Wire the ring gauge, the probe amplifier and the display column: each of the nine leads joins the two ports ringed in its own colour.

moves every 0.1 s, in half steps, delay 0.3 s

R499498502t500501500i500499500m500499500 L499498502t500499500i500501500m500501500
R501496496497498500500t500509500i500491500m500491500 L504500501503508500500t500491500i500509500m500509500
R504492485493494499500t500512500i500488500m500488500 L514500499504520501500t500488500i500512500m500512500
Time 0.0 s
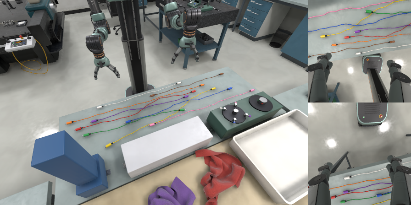C550 R415645433500600500599500516127t500425646i512574647m488574647e402598511 L541619435500600500401500484126t500575645i512426647m488426647e527587508

R509488476488490498500t500511499i500489499m500489499 L524504497508536499500t500489500i500511500m500511500
R510486469485488496500t500508499i500490499m500490499 L529506496511552499500t500492500i500511500m500511500
R510486467483486496500t500506500i500489500m500489500 L529506496514560499500t500494500i500511500m500511500
R509486468481484495500t500506500i500488500m500488500 L528506495515562494500t500494500i500511500m500511500
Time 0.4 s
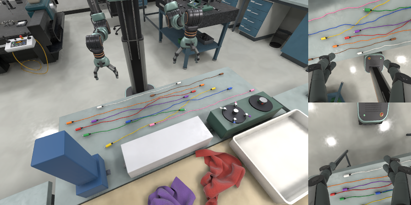C550 R416645431500600497598500519111t500435646i512563647m488563647e402598511 L543619434500600503400500495112t500565646i512436647m488436647e527586507

R509486471481482495500t500506500i500488500m500488500 L525506495515564492500t500494500i500511500m500511500
R506488471481482495500t500507500i500488500m500488500 L524504497515568492500t500493500i500511500m500511500
R508488472480484493500t500508500i500488500m500488500 L524504499513568490500t500492500i500511500m500511500
R508488472481484492500t500509500i500488500m500488500 L524504499512566489500t500492500i500511500m500511500
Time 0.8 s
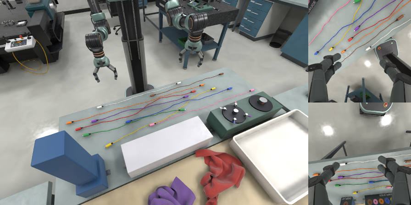C550 R419642423505599484595500530089t500444646i512550647m488550647e403598510 L550621433506599513408500538090t500557646i512449647m488449647e529581502

R508488475481482492500t500509500i500488500m500488500 L521506500509564486500t500491500i500512500m500512500
R506488474481482492500t500509500i500488500m500488500 L521506500509566484500t500491500i500512500m500512500
R506488474482484490500t500509500i500488500m500488500 L521506500507568482500t500491500i500512500m500512500
R508488472482484490500t500512500i500495500m500495500 L521504500506570484500t500489500i500506500m500506500
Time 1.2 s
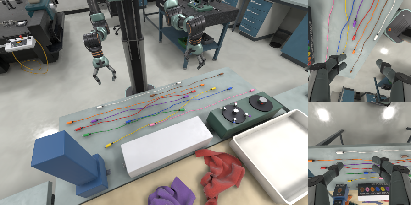C550 R421640416513595472591500542065t500453646i512535647m488535647e401598510 L556623432520596517437500578068t500547646i512463647m488463647e526580499

R506488474482482490500t500512500i500496500m500496500 L521506500503568484500t500488500i500506500m500506500
R506488474482482487500t500512500 L523506501501566483500t500487500
R508488472482482487500t500505499i500494499m500494499 L526506503500568482500t500494499i500505499m500505499
R508488472483484489500t500518494i500484495m500484495 L526504501497568482500t500481493i500516495m500516495
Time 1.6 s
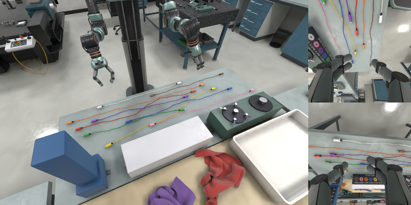C550 R423637410524589462585500553042t500466646i512524647m488524647e397599510 L561624431538592506483500599044t500535646i512474647m488474647e523584504

R506488471485482487500t500505499i500497499m500497499 L527506502494568482500t500493498i500505499m500505499
R509488471483482486500t500515496i500492498m500492498 L530508502492568485500t500485495i500509497m500509497
R509488468483482486500t500495503i500508503m500508503 L530508502490568487500t500506503i500492502m500492502
R510488467486484486500 L533508501488566487500
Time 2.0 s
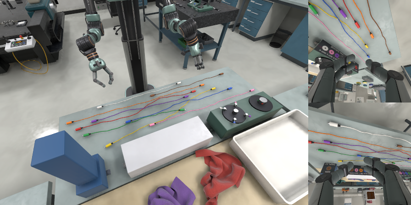C550 R425635403537582455577500564016t500481643i512514644m488514644e392599508 L567626431547586483534500594017t500519643i512485645m488485645e524592515

R508486465488484487500i500508502m500508502 L534508500486564488500
R510486464488484487500t500496501 L534508500488560490500
R510486464489488488500 L534506500490550494500
R507488470492492491500 L530506499493534496500
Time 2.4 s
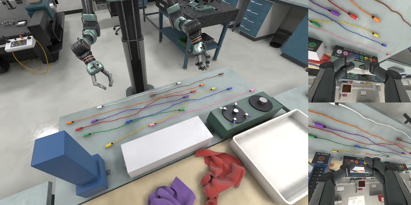C550 R428633396551572453568500573024t500479645i512520647m488520647e387597503 L574628430540579454575500567024t500521645i512480646m488480646e535595532

R504490480 L521504500496518499500
R501494493498498499500
L499498502498502499500
R497498503
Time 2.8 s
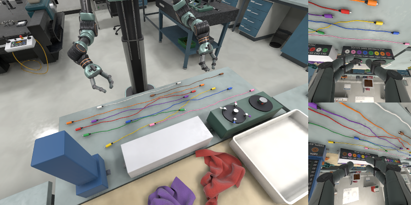C550 R430630389560565453562500579028t500477646i512522647m488522647e385594496 L580629429527575439591500541027t500523645i512478646m488478646e548590543

L497496503
hold
hold
hold
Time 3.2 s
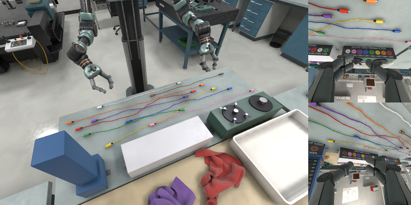C550 R430630388561564453561500579028t500477646i512522647m488522647e385593494 L581630429525574437593500537028t500523645i512478646m488478646e550589544

R497496503 L497496503
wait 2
L499498504
hold
R495500506502500501500 L495500503502500501500
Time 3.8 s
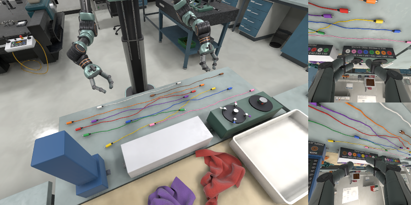C550 R430629388561564453561500579028t500477646i512522647m488522647e385593495 L581629429526574437593500538028t500523645i512478646m488478646e550589544

R478506513506502508500 L479506503507498504500
R458516525513506516500 L458514504518496507500
R438526537523514525500 L435522506529492512500
R426530542533526533500 L422528505536486517500
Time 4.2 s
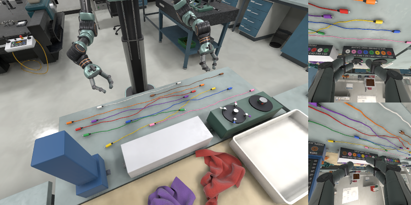C550 R430630388560565453561500579028t500477646i512522647m488522647e385593495 L581630429525574438593500538028t500523645i512478646m488478646e550589544

R423530542537540534500 L421530504537476518500
R434528538535548527500 L431526504533472517500
R443524533533554523500 L438524505528470516500
R447522531530558517500 L445522506524466518500
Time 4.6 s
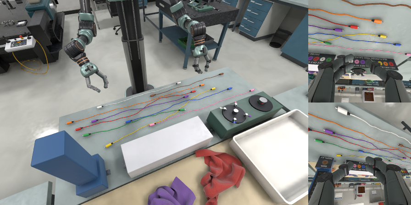C550 R417635395542581460570500572028t500477646i512522647m488522647e383594497 L568635430521587455590501544028t500523645i512478646m488478646e540593535

R453520528528562510500 L452520507518464515500
R453520528526566506500 L452518507517462514500
R455518525523566504500 L456518505512462513500
R457518524520566501500 L458516504510462513500
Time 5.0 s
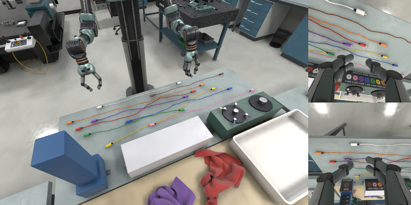C550 R403641402513595471592499540028t500477646i512522647m488522647e385595498 L555641431517596479578500563028t500523645i512478646m488478646e528593522

R459516523517566499500 L459516505508462512500
R462516523514566496500 L461516506507462511500
R461516522511568496500 L462516507505462510500
R459514523510570495500 L464514506504462508500
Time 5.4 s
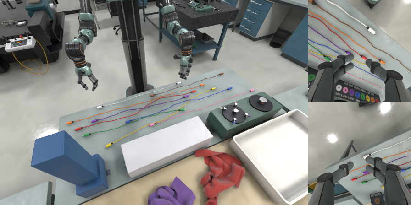C550 R394646407500599484600500497028t500477646i512522647m488522647e384593495 L546645432511599492559500580028t500523645i512478646m488478646e522592515

R459514523508568494500 L461514506502462507500
R459516523505566494500 L461514506500462506500
R458518525504568495500 L459518508500460506500
R458518525503568497500 L461518506499460504500
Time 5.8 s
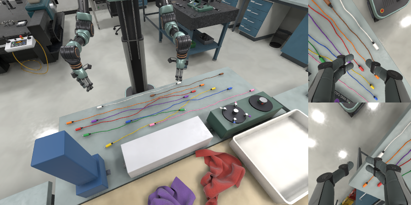C550 R384650412497600495582500443028t500477646i512522647m488522647e379592494 L536650433504600499530499595028t500523645i512478646m488478646e518591512

R458516525501566498500 L459518508500462503500
R461516525501556498500 L461516506500468503500
R464514522501540498500 L465514507500478500500
R470512520500524500500 L472512505500486500500
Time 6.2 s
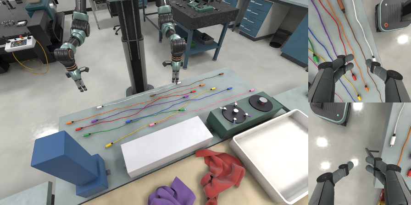C550 R375654417500600500544500410028t500477646i512522647m488522647e371592497 L527654434501600500501500600028t500523645i512478646m488478646e514592513

R483504511 L485506503
R496500505500502500500 L496500502
hold
hold
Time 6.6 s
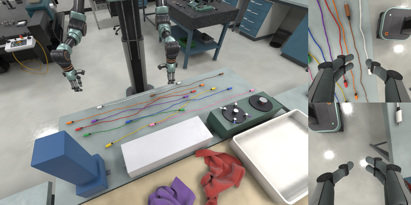C550 R367658421500600500514500401028t500477646i512522647m488522647e365592500 L520657435500600501483499599028t500523645i512478646m488478646e509593513

hold
hold
L502496504
R502496504
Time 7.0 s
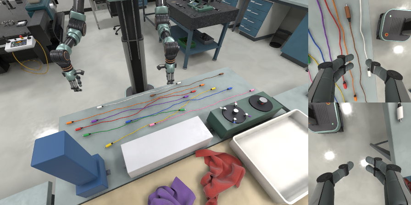C550 R367658421500600501513501401028t500477646i512522647m488522647e365592500 L519658435500600501482499598028t500523645i512478646m488478646e508593513

hold
hold
L502498501
R500498503 B504499503
B514497512
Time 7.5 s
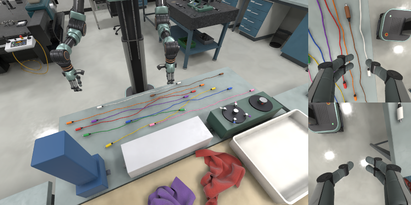C550 R367658421500600501513501401028t500477646i512522647m488522647e365592501 L519657435500600501482499598028t500523645i512478646m488478646e508593514

B527495523
B539493532
B548492539
B552491543
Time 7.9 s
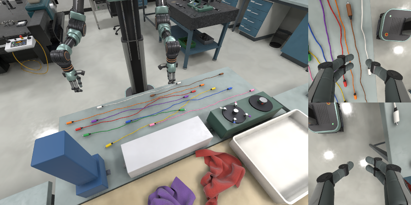C550 R369657419500600500514500401028t500477646i512522647m488522647e365592497 L521657435500600500481500598028t500523645i512478646m488478646e509593512

B553491544
B548492540
B540493534
B528495525
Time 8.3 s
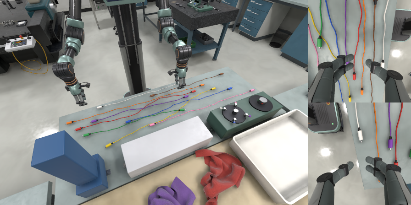C550 R385658390500600501525500403028t500477646i512522647m488522647e373592469 L535657423500600501470499595028t500523645i512478646m488478646e514593500

B514497513
hold
hold
hold
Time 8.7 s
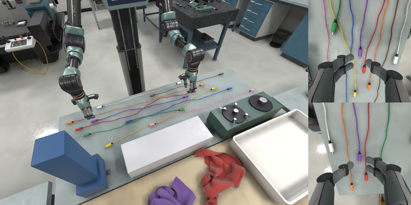C550 R404658366500600501536501407028t500477646i512522647m488522647e382592445 L549658414499600501460499592028t500523645i512478646m488478646e520593490

hold
hold
hold
hold
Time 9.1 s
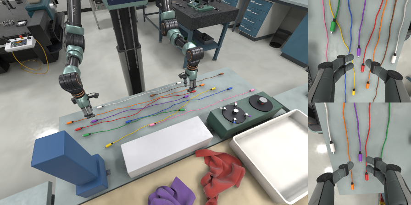C550 R403657368500600500536500407028t500477646i512522647m488522647e383592444 L549657416500600500460500592028t500523645i512478646m488478646e520593490

hold
hold
hold
R496512502t500492500i500508500m500508500 L497514500t500497500i500502500m500502500
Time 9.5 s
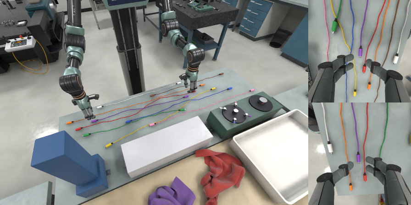C550 R404658366500600501536501407028t500477646i512522647m488522647e383592443 L549658415499600501460499592028t500523645i512478646m488478646e520593489

R493530499 L496532499t500487495i500510497m500510497
R493544499 L494546500t500495498i500503499m500503499
R493554502497502500500 L493556502498502499500t500486495i500511497m500511497
R496556505 L495556503t500506503i500497502m500497502
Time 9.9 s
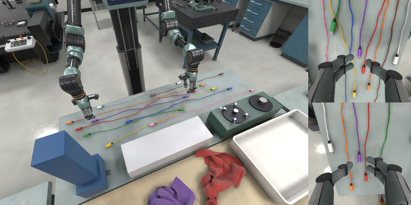C550 R403660367500600501536501407036t500473646i512526647m488526647e383592443 L548660415499600501460499592025t500521645i512479646m488479646e520593489

R499550504 L499550504
R500536503 L502538504
R502524501 L500526503
R500512503 L500512503
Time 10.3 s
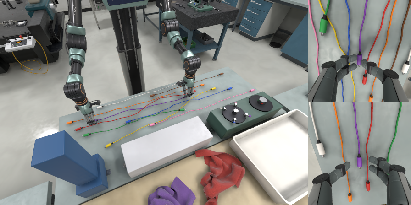C550 R402672366500600500535500406044t500469646i512530647m488530647e386592442 L547671415500600500461500592012t500514643i512485645m488485645e520592487

hold
L500502503
R500502503
hold
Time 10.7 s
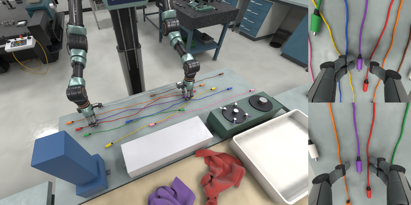C550 R402676366500600499535499406044t500469645i512530647m488530647e388592441 L548676415500600500461500592022t500520645i512481647m488481647e521591485

Rt500504500i500496500m500496500 Lt500496500i500504500m500504500
R500500503t500505500i500495500m500495500 L500500503i500505500m500505500
R500498503 Lt500495500
Rt500505500i500495500m500495500 Lt500495500i500505500m500505500
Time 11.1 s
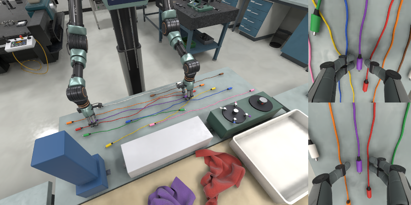C550 R402676366500600499535499406044t500469645i512530647m488530647e388592441 L548676415500600500461500592022t500520645i512482647m488481647e521591485

Rt500505500i500495500m500495500 Lt500495500i500505500m500505500
Rt500505500i500495500m500495500 Lt500495500i500505500m500505500
Rt500505500i500495500m500495500 L500500503t500495498i500504498m500504498
Rt500505500i500495500m500495500 Lt500484492i500512494m500512494
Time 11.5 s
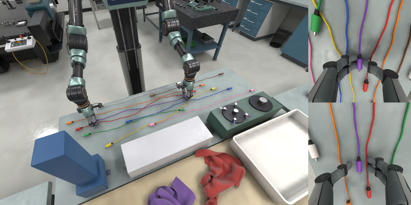C550 R402676366500600500535500406033t500474645i512524647m488524647e388592441 L548676415500600500461500592012t500515646i512487647m488487647e521591485

Rt500505500i500495500m500495500 Lt500475485i500519490m500519490
Rt500505500i500495500m500495500 Lt500472484i500521490m500521490
Rt500505500i500495500m500495500 Lt500479489i500516493m500516493
Rt500505500i500495500m500495500 Lt500482491i500514494m500514494
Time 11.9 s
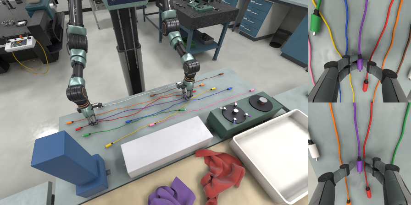C550 R402676366500600500535500406022t500480645i512518647m488518647e388592441 L548676415500600500461500592007t500513645i512489646m488489646e521591485

Rt500505500i500495500m500495500
Rt500501500i500495500m500495500
Rt500506497i500495498m500495498
Rt500518492i500486494m500486494
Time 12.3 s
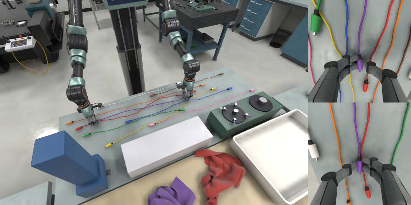C550 R402676366500600500535500406012t500485646i512513647m488513647e388592441 L548676415500600500461500592006t500512644i512489646m488489646e521591485

Rt500528485i500479489m500479489
Rt500530483i500477488m500477488
hold
hold
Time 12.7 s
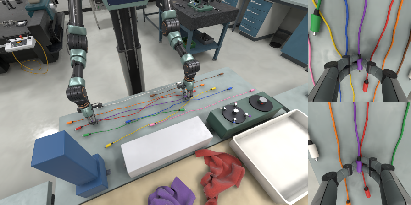C550 R402676366500600500535500406008t500487645i512511647m488511647e388592441 L548676415500600500461500592006t500512644i512489646m488489646e521591485

Rt500527484
hold
R502496501 L499496502
R509476505 L496488502
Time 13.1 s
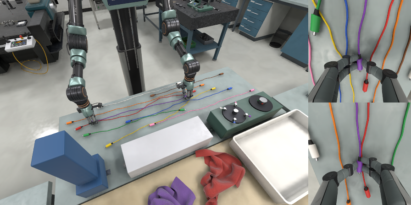C550 R402676366500600500535500406006t500488645i512511646m488511646e388592441 L548676415500600500461500592006t500512644i512489646m488489646e521591485

R516452509500496500500t500525486i500479490m500479490 L493478499500504500500
R525430513500474500500t500511494i500492496m500488494 L490468499500526500500
R534416513500450500500t500508496i500492496m500491496 L488462498500550500500
R547432519502434501500t500492506i500504504m500504504 L487462497499564502500
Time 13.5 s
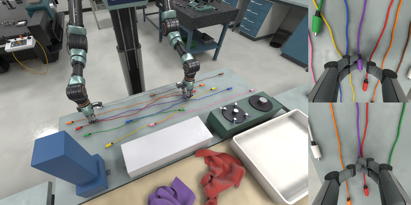C550 R403674366500600499535499406000t500496641i512504643m488507645e387592442 L547675415500600500461500592006t500512644i512489646m488489646e521591486

R560460522502430501500t500494506i500502504m500502504 L490466497499568502500
R567480523500428500500t500496504m500500502 L493470499500570500500
R570488522501426498500t500502500i500497499m500497499 L493468499500574500500
R547494516502450501500t500515492i500487494m500487494 L494478500500552500500
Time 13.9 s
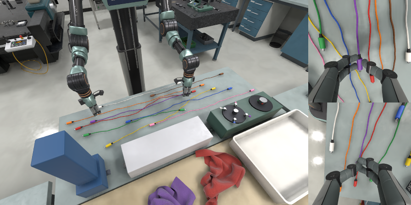C550 R412658370500600500568500426000t500496642i512504645m488505645e387594446 L545667414500600500497500600006t500512644i512489646m488489646e518592487

R519496505500478500500t500524485i500480489m500480489
Rt500518489i500485492m500485492
Rt500511495i500491496m500491496
Rt500503498i500497498m500496498
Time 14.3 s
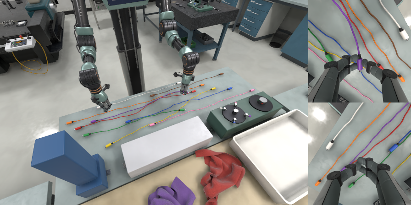C550 R424656373500600500592501461000t500497644i512502646m488502646e396596448 L544662413499600500539500592006t500512644i512489646m488489646e516593488

R500498503t500498501i500502501m500501501
Rm500501500
R499498502500502500500t500499500
R488498498500512500500t500495500i500505500m500505500
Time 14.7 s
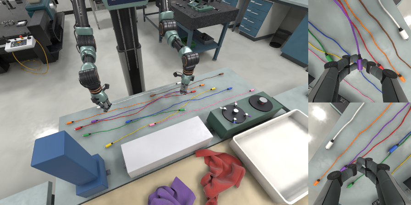C550 R423656373500600500593500462000t500496644i512502646m488502646e396596448 L543662413500600500539500592006t500512644i512489646m488489646e516593488

R474498494500524500500t500487501i500513501m500513501
R465500492500540500500t500482501i500518501m500518501
R459502489500552500500t500486501m500515501
R457502490500560500500m500509500
